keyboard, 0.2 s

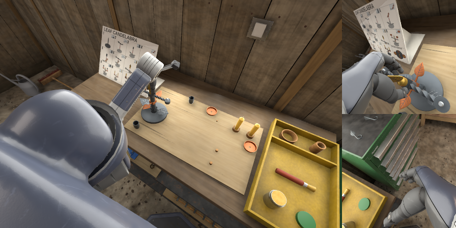R 475 486 -149, -2 72 69, 88 34 -33, 96, tips 15 -12 123, 21 106 124, 4 106 125, -13 107 122, -28 104 102. L -93 512 549, 1 100 0, 37 0 -93, 34, tips 15 -22 124, 24 -71 125, 6 -71 125, -10 -40 66, -21 -39 59. Base. Head 41 51. Camera 690, 0 78 62, 100 0 0

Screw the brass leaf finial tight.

L> q19
